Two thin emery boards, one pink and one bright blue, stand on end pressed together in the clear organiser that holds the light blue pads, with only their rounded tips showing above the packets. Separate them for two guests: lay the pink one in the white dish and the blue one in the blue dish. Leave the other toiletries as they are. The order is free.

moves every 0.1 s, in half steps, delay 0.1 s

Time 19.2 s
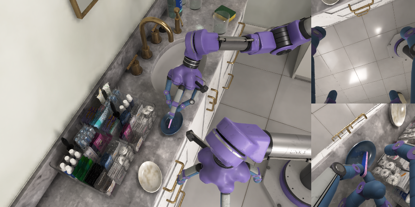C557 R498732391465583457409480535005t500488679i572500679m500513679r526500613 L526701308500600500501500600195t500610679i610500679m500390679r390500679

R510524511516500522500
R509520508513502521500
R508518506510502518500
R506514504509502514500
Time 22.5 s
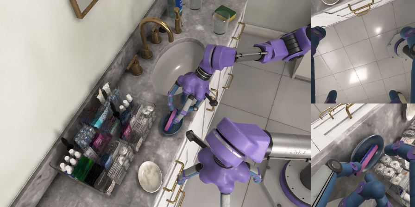C557 R498740393445578470417453530017t500481679i572500679m500518679r526500613 L526701308500600500501500600195t500610679i610500679m500390679r390500679

R485484486491502486500
R484486484484506478500
R482496485480508471500
R483502487479506469500
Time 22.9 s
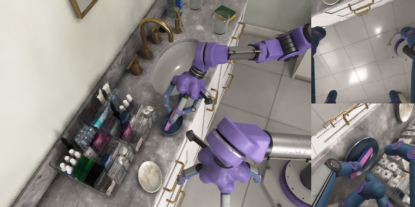C557 R496738390454581464413466536020t500480679i572500679m500520679r526500613 L526701307500600500501500600195t500610679i610500679m500390679r390500679

R483506487479506469500
R486514488482506472500
R488520489484506476500
R494514494491504486500
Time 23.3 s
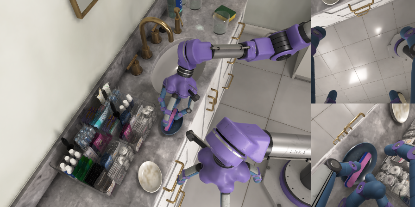C557 R493740386470584454410492543020t500480679i572500679m500520679r526500613 L526701308500600500501500600195t500610679i610500679m500390679r390500679

R497504499496502495500
hold
hold
R501506502501500502500
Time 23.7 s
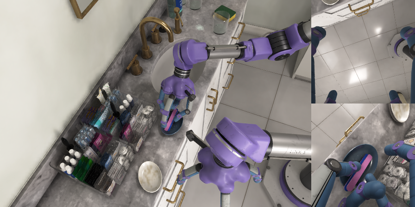C557 R493741386474584452410497544020t500480679i572500679m500520679r526500613 L526701308500600500501500600195t500610679i610500679m500390679r390500679

R501512502503502503500
R501514502
R502512499500500500500
R502508499
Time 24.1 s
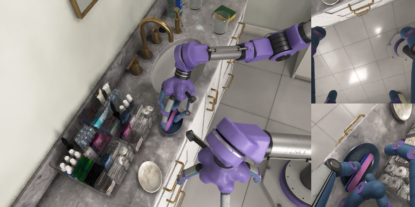C557 R493743386472584453411495545020t500480679i572500679m500520679r526500613 L526701307500600500501500600195t500610679i610500679m500390679r390500679

R502506499
R502504499
R502504499
hold
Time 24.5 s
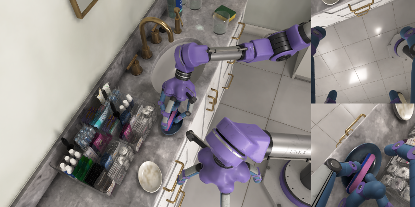C557 R493745386472584453411496545020t500480679i572500679m500520679r526500613 L526701308500600500501500600195t500610679i610500679m500390679r390500679

hold
R500500500m499500500
Rm498500500
Rt500502500m498498500
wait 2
Rt500502500m500498500
Rt500502500m501498500
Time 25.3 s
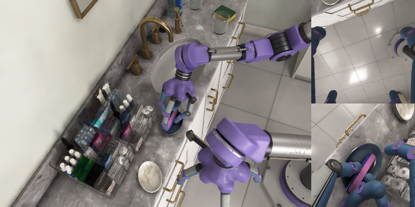C557 R493745386472584453411496545016t500482679i572500679m499518679r526500613 L526701308500600500501500600195t500610679i610500679m500390679r390500679

Rt500502500
Rt500502500
Rt500502500m500498500
hold
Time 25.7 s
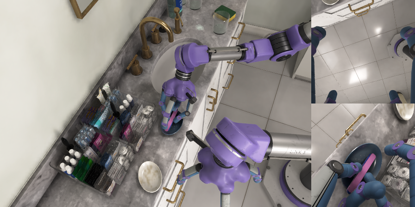C557 R493745386472584453411496545013t500484679i572500679m500516679r526500613 L526701308500600500501500600195t500610679i610500679m500390679r390500679

Rt500503500
Rm501498500
hold
Rt500502499
Rt500499500m501497499
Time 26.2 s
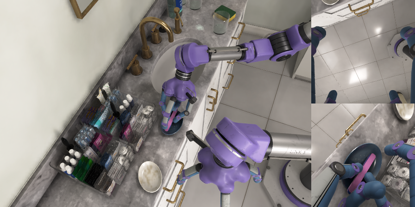C557 R493745386472584453411496545011t500485680i572500679m500516680r526500613 L526701308500600500501500600195t500610679i610500679m500390679r390500679

hold
hold
hold
hold
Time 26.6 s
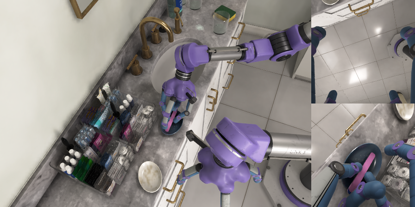C557 R493745386472584453411496545012t500484680i572500679m501515680r526500613 L526701308500600500501500600195t500610679i610500679m500390679r390500679

hold
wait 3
R500498500
R500496500
R500492500t500502499m498501500
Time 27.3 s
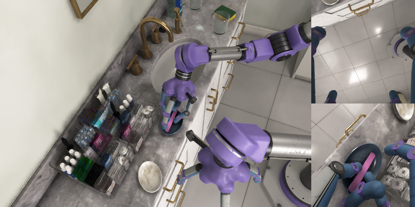C557 R493744386472584453411496545012t500484680i572500679m501515680r526500613 L526701308500600500501500600195t500610679i610500679m500390679r390500679

R500488500
R500484500t500501499
R500480500
R500478500
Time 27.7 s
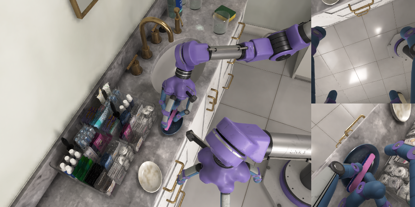C557 R493742386472584453411496545012t500485679i572500679m499517680r526500613 L526701308500600500501500600195t500610679i610500679m500390679r390500679

R500480500m500498499
R500488500t500500499m501497499
Rt500501499m502497498
hold
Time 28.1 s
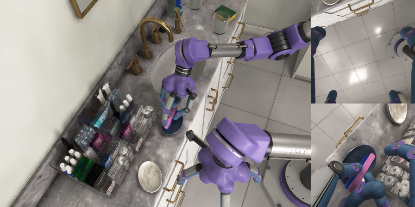C557 R493738386472584453411496545012t500484679i572500679m500516680r526500613 L526701308500600500501500600195t500610679i610500679m500390679r390500679

Rt500502500
R504500494500498500500m500498499
R524502471497492503500m499498499
R540502443491484505500t500502499m498498500
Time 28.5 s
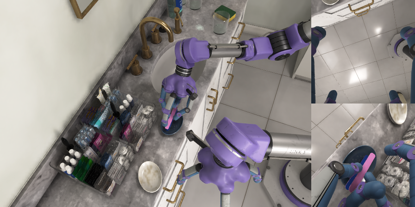C557 R494738385473584453410495544011t500484679i572500679m501515679r526500613 L526701308500600500501500600195t500610679i610500679m500390679r390500679

R529496415481478506500t500503499
R504484396473474507500
R474476393475476508500
R449472397482482514500
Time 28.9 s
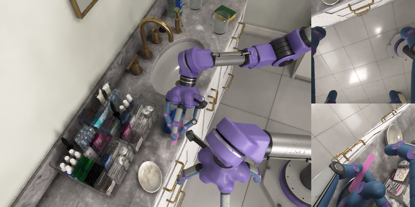C557 R498736365478574437404496529011t500485679i572500679m499516680r526500613 L526701308500600500501500600195t500610679i610500679m500390679r390500679

R434476402493488523500
R429484405503494528500
R427494412514498531500
R430506422522500529500
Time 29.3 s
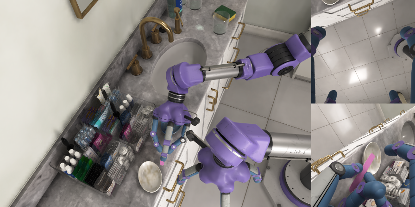C557 R484732344472568433404482521011t500486679i572500679m499516680r526500613 L526701308500600500501500600195t500610679i610500679m500390679r390500679

R444516438523500518500
R460520454520500508500
R472520471516500499500
R481516481513500496500
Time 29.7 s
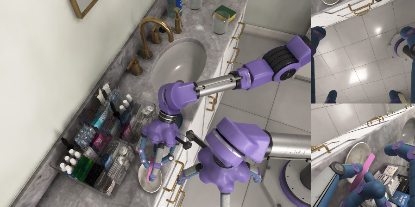C557 R473735332466574442406469515011t500486679i572500679m499516680r526500613 L526701308500600500501500600195t500610679i610500679m500390679r390500679

R491510492509500495500
hold
hold
hold
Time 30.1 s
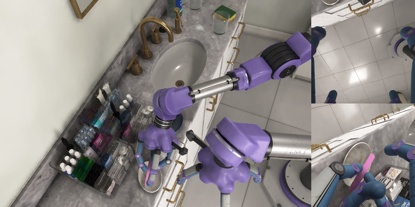C557 R472737331469578446405471513011t500486679i572500679m499516680r526500613 L526701308500600500501500600195t500610679i610500679m500390679r390500679

R497510503501494510500
R496520506502488518500
R496526506502488518500
R495522504501492515500
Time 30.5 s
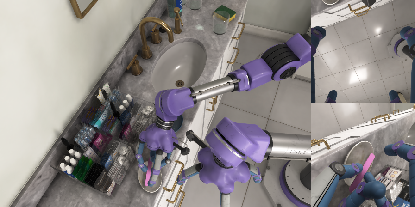C557 R471740331465576445407463508011t500486679i572500679m499516680r526500613 L526701308500600500501500600195t500610679i610500679m500390679r390500679

R497518503501496508500
R499514503
R500508500
hold
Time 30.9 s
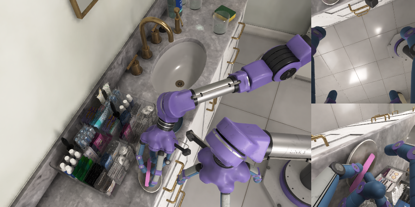C557 R471743332463574444409459505011t500486679i572500679m499516680r526500613 L526701308500600500501500600195t500610679i610500679m500390679r390500679

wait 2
Rt500498500m500499500
Rm500499500
Rm500499500
Rt500498500m500500499
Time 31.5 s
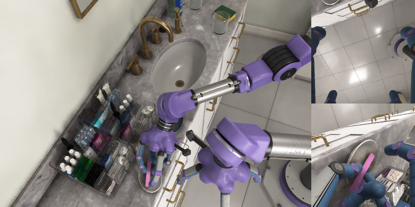C557 R471743332463574444409459505012t500485679i572500679m499516681r526500613 L526701308500600500501500600195t500610679i610500679m500390679r390500679

Rm500501500
Rt500498500
hold
Rt500498500m500499500
